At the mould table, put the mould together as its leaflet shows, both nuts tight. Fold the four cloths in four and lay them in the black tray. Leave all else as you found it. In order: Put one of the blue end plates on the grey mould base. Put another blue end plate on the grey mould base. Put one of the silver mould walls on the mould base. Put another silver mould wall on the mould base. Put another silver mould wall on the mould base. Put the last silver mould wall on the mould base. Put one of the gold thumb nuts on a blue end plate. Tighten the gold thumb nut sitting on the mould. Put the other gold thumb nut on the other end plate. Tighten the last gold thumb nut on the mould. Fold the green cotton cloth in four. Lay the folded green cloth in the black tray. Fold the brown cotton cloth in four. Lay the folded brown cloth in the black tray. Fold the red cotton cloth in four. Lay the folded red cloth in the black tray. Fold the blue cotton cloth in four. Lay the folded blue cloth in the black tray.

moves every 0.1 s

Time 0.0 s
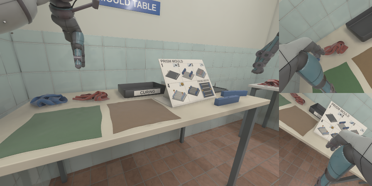C516 R605505323500600501461499592119t521486652i530630654m506630655e671541261 L437501368500600500539500408119t522514652i530370654m506370654e384504266 E476516

hold
E490500
E465501
E431503
E399505
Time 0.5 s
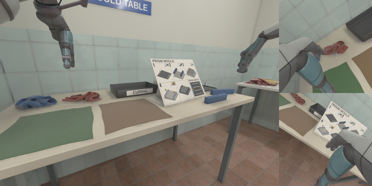C516 R595505333500600501452499588119t521486652i530630654m506630655e667541278 L423501361500600500548500412119t522514652i530370654m506370654e380504254 E470516

E381506
E382505
E402504
E436502
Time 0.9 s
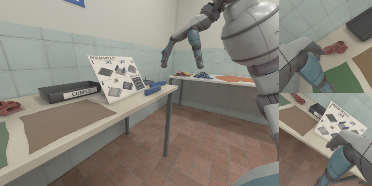C517 R536504365500600500418499557119t521486652i530630654m506630655e625540348 L370501312500600500583500444119t522514652i530370654m506370654e380503198 E444517

hold
hold
hold
hold
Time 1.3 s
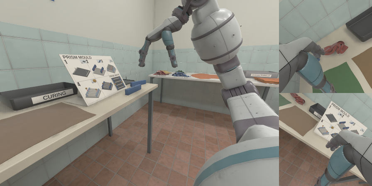C517 R519504368500600500412499547119t521486652i530630654m506630655e610540362 L361501297500600500589500454119t522514652i530370654m506370654e384503184 E437517

hold
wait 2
R500498500 L500498500
R501494500e496497503 L501494500e500502505
R501489499e496494503 L501489499e499501507
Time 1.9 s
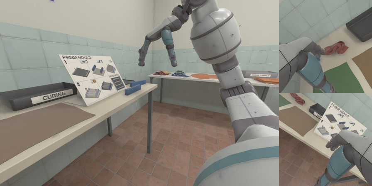C517 R519503368500600500412499547119t521486652i530630654m506630655e609541362 L361500297500600500589500454119t522514652i530370654m506370654e384504185 E437517

R501486499e497489502 L501485500e500497507
R501482499e499484501 L501481499e502491505
R501479499e499481501 L502478499e503488505
R501475500e497478502 L501475500500500501500e505486507
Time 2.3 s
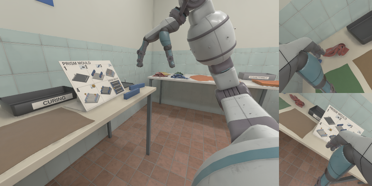C517 R517505369499600500412499547119t521486652i530630654m506630655e605543365 L359500298500600501589501454119t522514652i530370654m506370654e382510189 E437517

R500476500501500500500e497479503 L500477500e505485506
R500479500e499481501 L500479500e505486505
R500482499e501482500 L500482500e504486503
R501483499e502483500 L500483500e504486503
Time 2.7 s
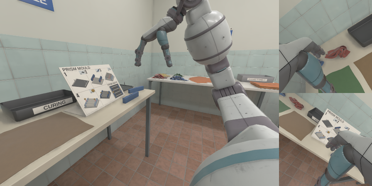C517 R515504370499600501412499547119t521486652i530630654m506630655e602543366 L356500299499600500589501454119t522514652i530370654m506370654e382512192 E437517

R500483500e502483499 L500483500e504486502
R500484500e503483499 L501483500e504486502
R500485500e503484499 L501485500e503487501
R500483500e502483499 L500484500e504486502
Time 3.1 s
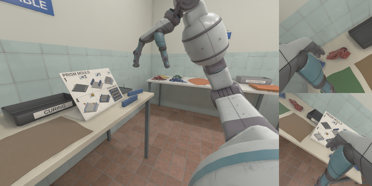C517 R513505371499600501412499547119t521486652i530630654m506630655e600544367 L354501300499600500589501454119t522514652i530370654m506370654e381514194 E437517

R500483500e502483500 L500484500e504486501
R500484500e502484499 L500484500e503486501
R500485500e503484499 L500484500e504486502
R500484500e503484499 L500484500e504486502
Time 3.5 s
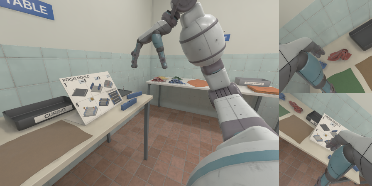C517 R511506373499600501411499547119t521486652i530630654m506630655e599544368 L352501301499600500589501454119t522514652i530370654m506370654e381516196 E437517

R500484500e502484499 L500484500e503486501
R500485500e503485499 L499486500e503487501
R500485500e503485499 L500485500e503487501
R500485500e502484499 L500485501e503486501
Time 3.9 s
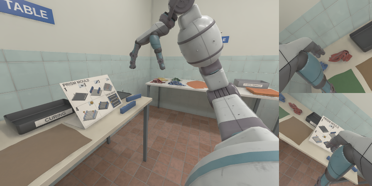C517 R509507374499600501411499546119t521486652i530630654m506630655e598545369 L350503302499600500589501454119t522514652i530370654m506370654e380518197 E437517

R500484500e502484499 L500484501e504486502
R500483500e501483499 L500483500e503486502
R500483500e501483499 L500483500e503486502
R500483500e501483499 L500483500e503486502
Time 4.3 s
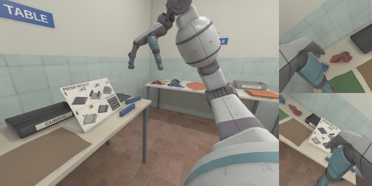C517 R507508374499600501411499547119t521486652i530630654m506630655e596545369 L348503303499600500589501454119t522514652i530370654m506370654e380519199 E437517

R500483500e501483499 L499485500e503486502
R499483500e501484500 L500484500e503486502
R499485500e502485499 L500485500e503486501
R500485500e502485499 L500485500e502486501
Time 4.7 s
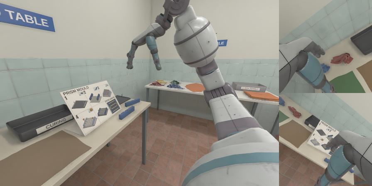C517 R505508375499600501411499547119t521486652i530630654m506630655e595545370 L347503304499600500589501454119t522514652i530370654m506370654e380520201 E437517

R500483500e501484500 L499483500e503485502
R500482500e500483500 L500482500e503485503
R500483500e501483500 L500482500e503485503
R500482500e502482499 L500483500e503485503
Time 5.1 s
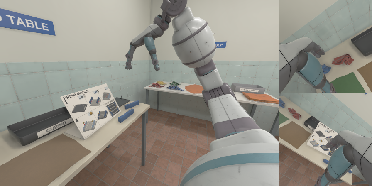C517 R504508376499600501411499546119t521486652i530630654m506630655e594545371 L345504305499600500589501454119t522514652i530370654m506370654e380521203 E437517

R500480500e501481499 L500481500e503483503
R500482500e501482499 L500482500e503484502
R500483500e501483499 L500482500e503484502
R500482500e501482499 L500482500e503485503
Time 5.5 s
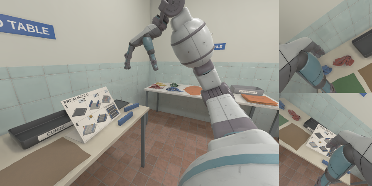C517 R502508377499600501411499546119t521486652i530630654m506630655e593545371 L344504306499600500589501454119t522514652i530370654m506370654e379522204 E437517

R500481500e501481500 L500481500e503484503
R500481500e501482499 L500482500e503484503
R500482500e501482499 L500482500e503484502
R500482500e501482499 L500482500e503485503
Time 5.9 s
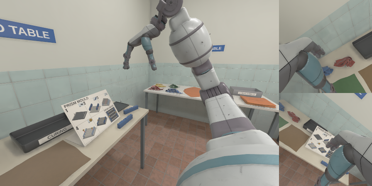C517 R501508378499600501411499546119t521486652i530630654m506630655e591545372 L342504306499600500589501454119t522514652i530370654m506370654e379523206 E437517

R500483501e502482499 L500483500e503485503
R500482500e502481499 L500482501e504484503
R500481500e502481499 L500481500e504483503
R500481500e502480499 L500481500e504484503
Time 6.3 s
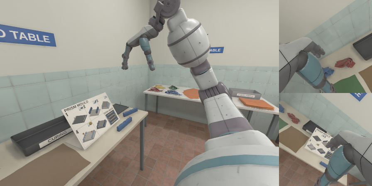C517 R499509379499600501411499546119t521486652i530630654m506630655e590545372 L340504307499600500589501454119t522514652i530370654m506370654e379525208 E437517

R500481500e502480499 L500482500e504485503
R500482500e503481499 L500483500e504486504
R500484500e503482498 L499485500e504487504
R499487501e505484498 L499488501e504489503
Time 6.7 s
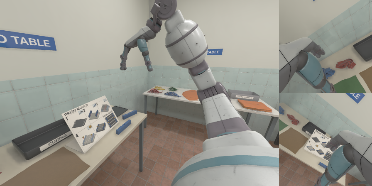C517 R496510380499600501411499546119t521486652i530630654m506630655e589545373 L338505309499600500589501454119t522514652i530370654m506370654e378527211 E437517

R499491501e505486498 L499493501e503493503
Re504492498 L499497501500500500500e503498503
L499502501e501502504
R499500500
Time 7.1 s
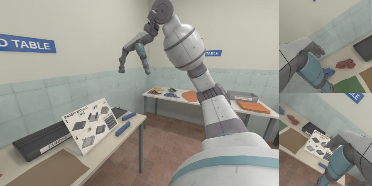C517 R494513381499600501411499546119t521486652i530630654m506630655e589546373 L335510310499600500589501454119t522514652i530370654m506370654e377531213 E437517

L500499500500500500500
hold
hold
E501501
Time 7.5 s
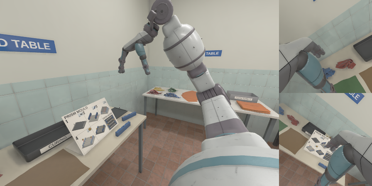C517 R494513381499600501411499546119t521486652i530630654m506630655e589546373 L335510310499600500589501454119t522514652i530370654m506370654e378531213 E437517

E514509
E540525
E569543
E586554
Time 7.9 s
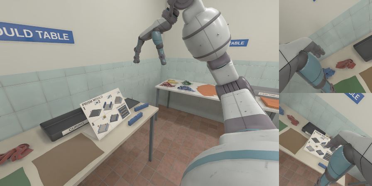C523 R519511380499600501420499560119t521486652i530630654m506630655e611544357 L351507335500600500580501440119t522514652i530370654m506370654e377529233 E446523

E580550
E555534
hold
hold
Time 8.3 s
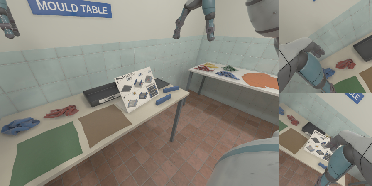C531 R555507372500600501436499577119t521486652i530630654m506630655e639540328 L381504367500600501564501423119t522514652i530370654m506370654e382525262 E460531

hold
hold
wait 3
B500499500
B500498500
